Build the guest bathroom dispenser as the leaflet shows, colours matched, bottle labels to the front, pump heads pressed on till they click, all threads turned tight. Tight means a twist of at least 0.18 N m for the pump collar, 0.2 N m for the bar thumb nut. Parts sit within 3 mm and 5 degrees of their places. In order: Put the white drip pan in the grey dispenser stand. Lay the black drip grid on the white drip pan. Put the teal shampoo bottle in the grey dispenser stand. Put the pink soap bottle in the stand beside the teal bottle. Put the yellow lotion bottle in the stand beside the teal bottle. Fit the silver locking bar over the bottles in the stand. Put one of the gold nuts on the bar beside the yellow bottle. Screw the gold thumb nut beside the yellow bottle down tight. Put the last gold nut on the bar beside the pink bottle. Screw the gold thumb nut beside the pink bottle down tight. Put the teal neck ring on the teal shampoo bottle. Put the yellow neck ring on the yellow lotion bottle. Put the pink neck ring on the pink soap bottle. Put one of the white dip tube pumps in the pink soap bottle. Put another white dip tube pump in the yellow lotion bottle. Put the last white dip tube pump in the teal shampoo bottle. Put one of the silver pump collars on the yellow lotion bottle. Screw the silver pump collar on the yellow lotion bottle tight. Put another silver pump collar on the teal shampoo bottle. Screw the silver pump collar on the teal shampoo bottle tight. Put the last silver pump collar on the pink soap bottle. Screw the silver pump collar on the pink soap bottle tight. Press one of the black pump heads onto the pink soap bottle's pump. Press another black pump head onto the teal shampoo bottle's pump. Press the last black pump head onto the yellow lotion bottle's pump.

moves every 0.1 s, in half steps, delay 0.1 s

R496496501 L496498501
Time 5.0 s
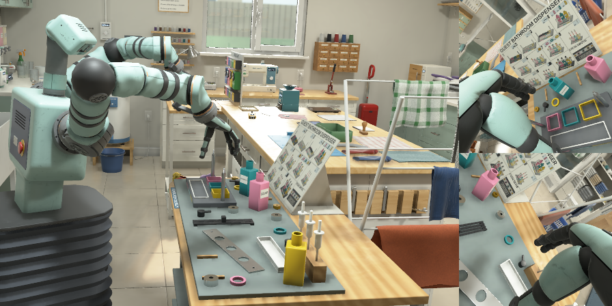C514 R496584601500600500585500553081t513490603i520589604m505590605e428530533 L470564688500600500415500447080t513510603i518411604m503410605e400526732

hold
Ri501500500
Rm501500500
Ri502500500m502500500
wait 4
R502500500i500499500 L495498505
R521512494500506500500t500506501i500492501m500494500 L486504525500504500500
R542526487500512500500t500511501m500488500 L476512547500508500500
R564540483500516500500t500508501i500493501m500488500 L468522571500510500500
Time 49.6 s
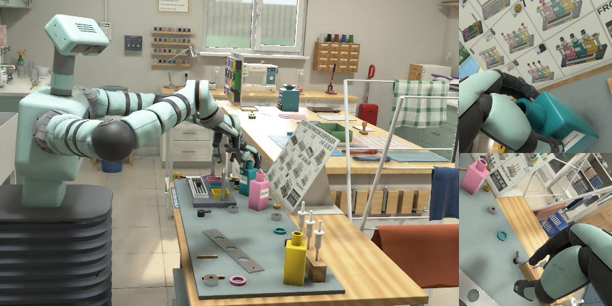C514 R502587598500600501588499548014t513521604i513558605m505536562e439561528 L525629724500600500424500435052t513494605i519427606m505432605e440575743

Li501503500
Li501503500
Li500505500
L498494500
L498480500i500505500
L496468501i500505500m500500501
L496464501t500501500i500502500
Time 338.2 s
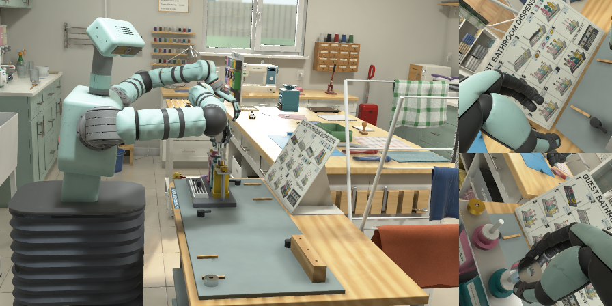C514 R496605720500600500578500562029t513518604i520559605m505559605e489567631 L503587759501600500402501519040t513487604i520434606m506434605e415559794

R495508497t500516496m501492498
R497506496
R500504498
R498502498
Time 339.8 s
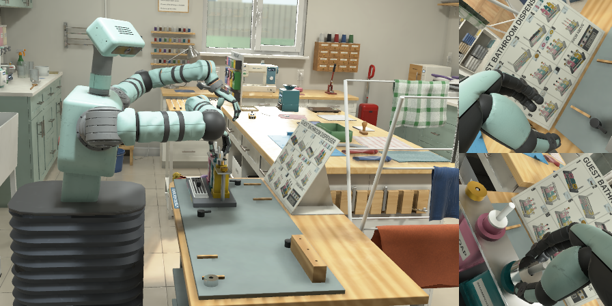C514 R496613720502600500588499548028t512518604i520559605m506559605e489571633 L503587758501600500402501519040t513487604i520434606m506434605e415559794

R498502498498576500500
R498502498498576500500
R497502496500572498500
R497500496500544498500
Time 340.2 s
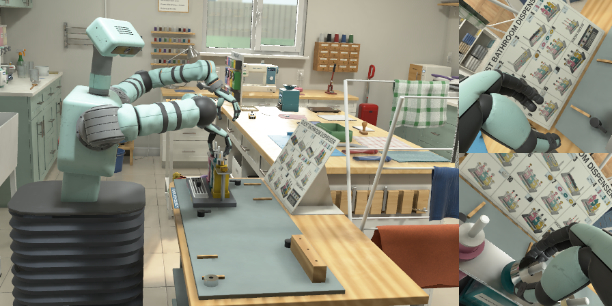C514 R496613720501600499600499493029t512518604i520559605m506559605e482563646 L503587759501600500402501519040t513487604i520434606m506434605e415559794

R500500498500516500500
hold
R497500496
Rt502512498i499494499m499494498
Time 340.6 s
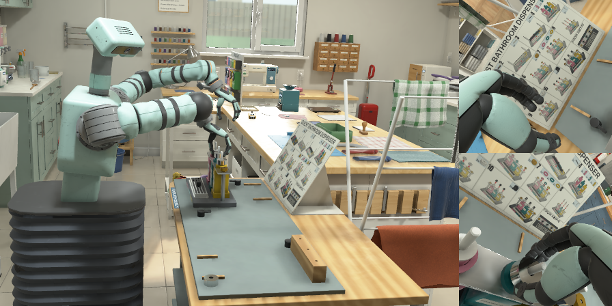C514 R496613720501600499598499480029t512518604i520559605m506559605e478560650 L503587758501600500402501519040t513487604i520434606m506434605e415559794

Rt501504500i500498500m500498500
Rt500499500i500501500m500501500
Rt500499500i500501500
Rt500498500i500502500m500502500
Rt500498500i500502500m500502500
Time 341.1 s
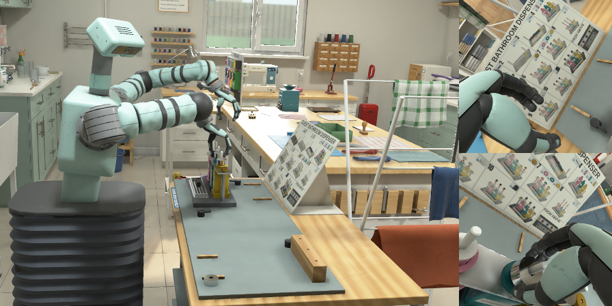C514 R496613720501600499598499480032t512516604i520561605m506561606e478560650 L503587758501600500402501519040t513487604i520434606m506434605e415559794

Rt500495500i500506500m500507500
Rt501491500i500510500m500511500
Rt501493500m500509500
hold
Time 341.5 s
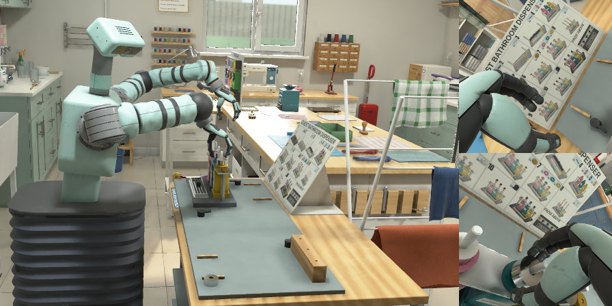C514 R496613720501600499598499480046t512510604i520568605m506569606e478560650 L503587759501600500402501519040t513487604i520434606m506434605e415559794

Rm499501500
hold
R499498496
R501500496502500500500
R508502499502498502500
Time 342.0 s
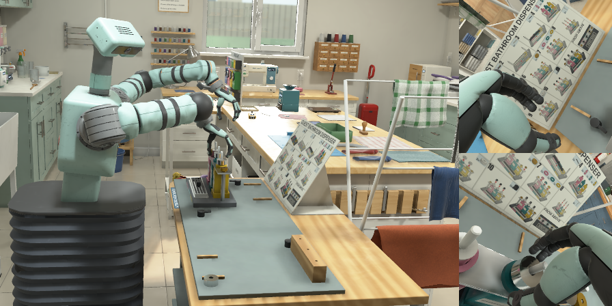C514 R497613720501600499598499480052t513507604i520571605m505571606e478560650 L503587759501600500402501519040t513487604i520434606m506434605e415559794

R518500509502492502500
R525498518502484500500
R529496517500482500500
R530496509500482500500
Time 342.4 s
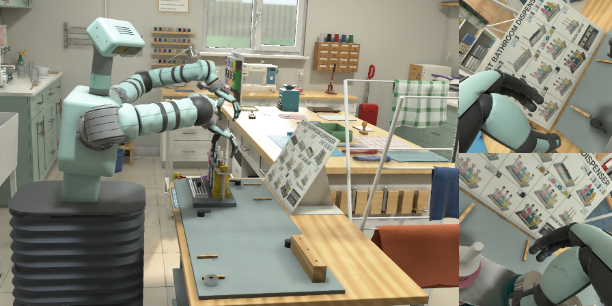C514 R501614723500600500599500488054t513505604i520571605m505571606e479563650 L503587758501600500402501519040t513487604i520434606m506434605e415559794

R528498499502480500500
R527498491502480498500t499503500
R521498482502480498500t497504500
R512496476500480500500t495505500
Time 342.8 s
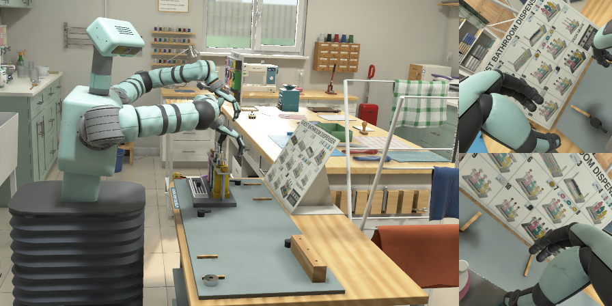C514 R507614724500600500600500502054t518505604i520571605m505571606e481566648 L503587759501600500402501519040t513487604i520434606m506434605e415559794

R501498469500480500500t492503500
R491498469500480500500t489499500
R477498474500480500500t489494500
R469498483500480500500t492491500
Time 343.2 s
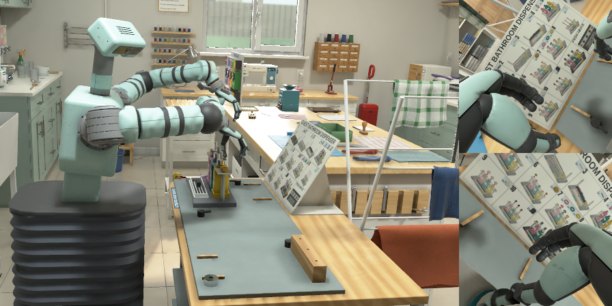C514 R508614719500600500599500516044t513515604i520571605m505571606e485567640 L503587758501600500402501519040t513487604i520434606m506434605e415559794

R467498496500480500500t496490500
R467498508500480500500t500491500
R473498517500480500500t504497500
R479498522500482500500t505501500
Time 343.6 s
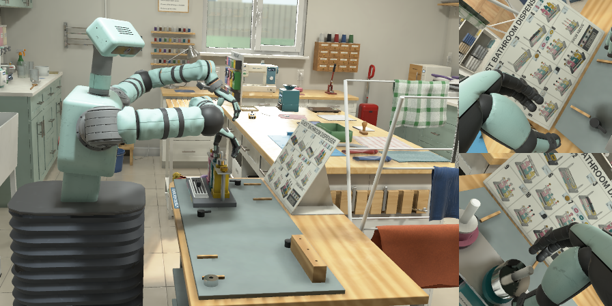C514 R501614719500600500595500531054t507505604i520571605m505571606e487567636 L503587759501600500402501519040t513487604i520434606m506434605e415559794

R486498525500482500500t506502500
R495496529500482500500t506504500
R503496530502482500500t506505500
R513496526502482500500t505507500
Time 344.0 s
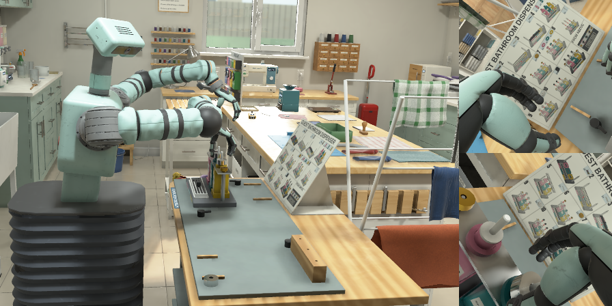C514 R499614726500600500589500546056t513503604i520571605m505571606e485570640 L503587758501600500402501519040t513487604i520434606m506434605e415559794

R521498517500480500500t503508500
R526498508500480500500
R524496496502482500500t499504500
R520496484502484500500t497501500
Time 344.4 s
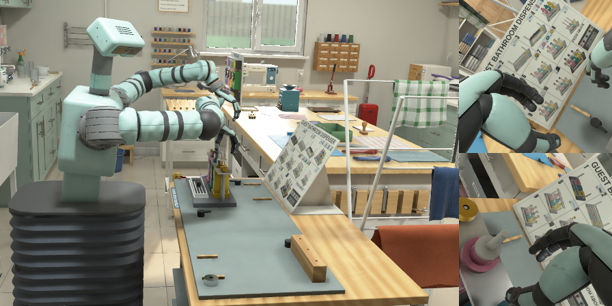C514 R504614729500600500582500557049t517510604i520571605m505571606e485572640 L503587759501600500402501519040t513487604i520434606m506434605e415559794

R514496475502488500500
R506498466t494496501
R496498464t492493501
R484498464t492488501
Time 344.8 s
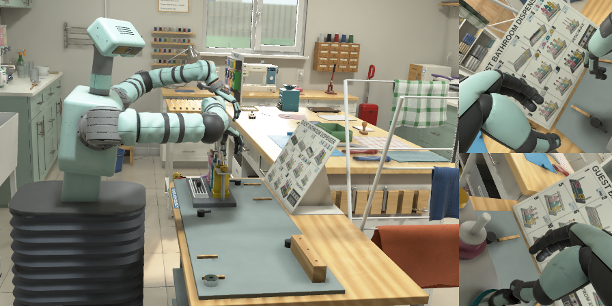C514 R507614725500600500578500563041t516518604i520571605m505571606e488573635 L503587759501600500402501519040t513487604i520434606m506434605e415559794

R471498475t496486500
R465498486t500488499
R465498500t503490499
R470498511t504494499
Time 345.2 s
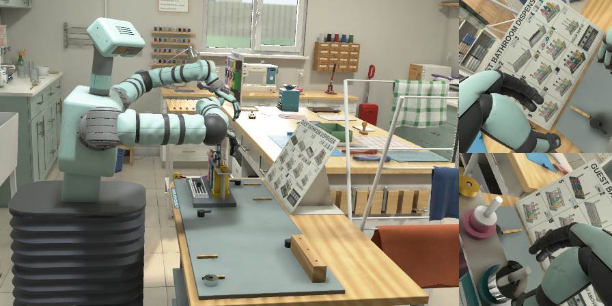C514 R502614720500600501578499563054t508505604i520571605m505571606e490573630 L503587758501600500402501519040t513487604i520434606m506434605e415559794

R477498522t503500500
R488498526t502504501
R500496524t502506501
R510496523t502507501
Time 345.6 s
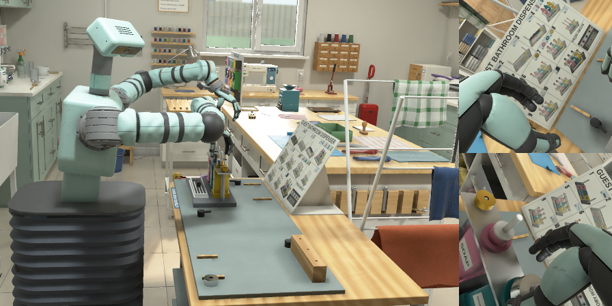C514 R498614726500600500578500563058t512501604i520571605m505571606e488573635 L503587759501600500402501519040t513487604i520434606m506434605e415559794

R521496517t501507500
R530496507t500508500
R532498494t497508500
R529498483t495507500
